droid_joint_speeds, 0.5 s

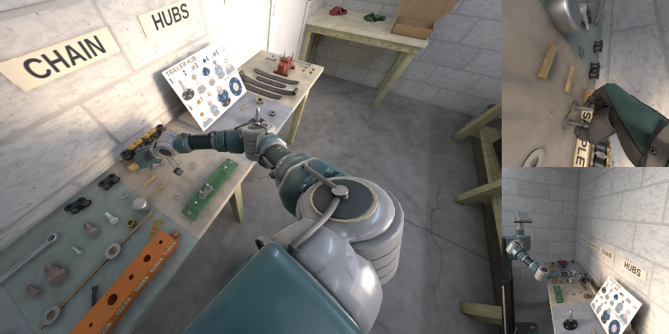R joints 58 26 -75 68 60 -27 -50, 711 -26 34, 63 -12 -77, 19 98 1, 28, tips 15 17 124, 15 76 125, 7 44 67, -10 40 59, -21 40 53. Torso joints 778. Base. Camera 106 -51 637, 40 -37 -84, -68 -73 0

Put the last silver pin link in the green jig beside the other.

[0.06, 0.08, 0.04, 0.19, -0.06, -0.14, 0.12, 0.86, 0.000, 0.000, 0.000, 0.000, 0.000, 0.000, 0.000, 0.002, -0.005, 0.000, 0.002, -0.003, -0.001, 0.002, -0.004, 0.000, 0.000, 0.000, 0.000]
